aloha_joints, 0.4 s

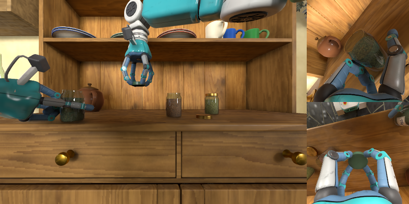R joints 123 17 -76 46 110 -103 26, 521 28 975, 0 0 -100, 85 52 0, 39, tips 0 -26 122, 26 0 122, 0 27 122, -27 0 122. L joints -50 136 46 143 -7 -56 -144, 474 219 894, 91 -32 -25, -33 -95 2, 100, tips 0 83 117, -17 0 76, 0 -30 122, 11 0 98. Torso joints 252. Head -3 0. Camera 170 -4 911, 100 -5 0, -5 -100 0
[-0.871, 2.369, 0.810, 2.503, -0.115, -0.977, -2.506, 0.79, 0.000, 0.083, 0.117, -0.017, 0.000, 0.076, 0.000, -0.030, 0.122, 0.011, 0.000, 0.098, 2.146, 0.293, -1.321, 0.799, 1.915, -1.798, 0.456, 0.31, 0.000, -0.026, 0.122, 0.026, 0.000, 0.122, 0.000, 0.027, 0.122, -0.027, 0.000, 0.122, 0.252, -0.046, -0.001]

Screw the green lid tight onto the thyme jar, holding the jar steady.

[-0.872, 2.370, 0.810, 2.503, -0.115, -0.977, -2.506, 0.58, 0.000, 0.060, 0.125, -0.017, 0.000, 0.079, 0.000, -0.019, 0.123, 0.014, 0.000, 0.095, 2.145, 0.292, -1.321, 0.799, 1.915, -1.797, 0.457, 0.19, 0.000, 0.007, 0.101, -0.018, 0.000, 0.088, 0.000, -0.017, 0.089, 0.017, 0.000, 0.088, 0.252, -0.046, 0.000]
